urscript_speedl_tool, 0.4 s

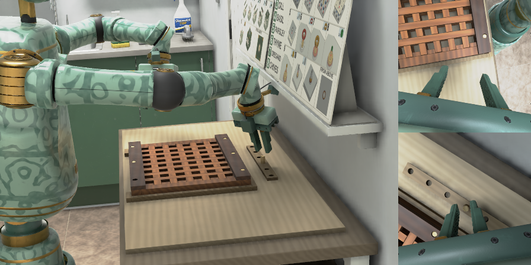R 141 540 1690, 22 94 27, 78 0 -62, 21. L -151 463 1905, -10 94 -33, -96 0 27, 60. Base. Camera 606, -2 28 96, 100 5 0

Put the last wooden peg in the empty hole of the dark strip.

speedl(in_tool([-0.003, 0.002, 0.010, 0.00, 0.00, 0.00]), a=5) # right
rq_move(205) # right
speedl(in_tool([0.000, 0.000, 0.000, 0.00, 0.00, 0.00]), a=5) # left
rq_move(115) # left
set_base([0.000, 0.000, 0.000])
